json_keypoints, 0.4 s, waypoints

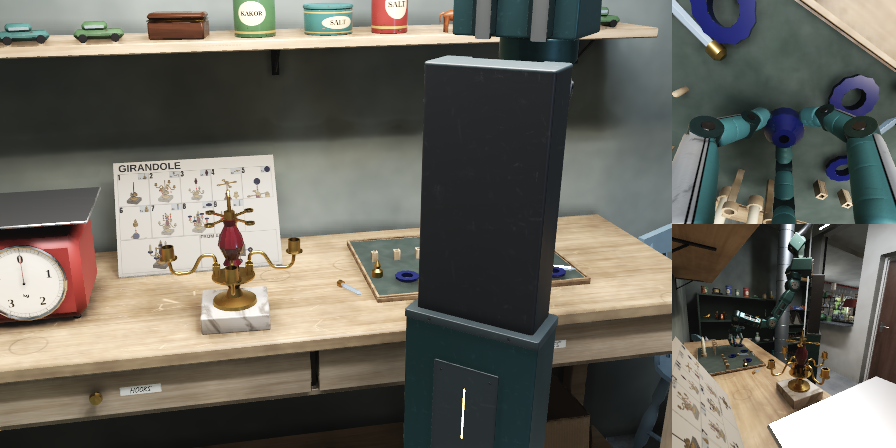R 496 168 68, 0 1 -100, -66 75 0, 33, tips 0 -24 152, 22 13 152, -21 12 152. Base. Camera -1200 -399 761, 79 51 -34, 53 -85 -1
{"arm": {"points": [495.2, 166.9, 187.6, 513.1, 147.7, 67.6, 478.3, 187.5, 67.6], "thumb": [0.0, -24.4, 152.3], "index": [22.4, 12.9, 151.7], "middle": [-20.8, 12.0, 152.3]}, "base": [0.0, 0.0, 0.000]}

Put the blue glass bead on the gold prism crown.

{"arm": {"points": [464.9, 311.5, 265.2, 480.6, 301.6, 145.1, 448.1, 321.7, 145.3], "thumb": [0.0, -12.2, 147.3], "index": [7.7, 4.7, 144.9], "middle": [-4.6, 2.5, 144.4]}}
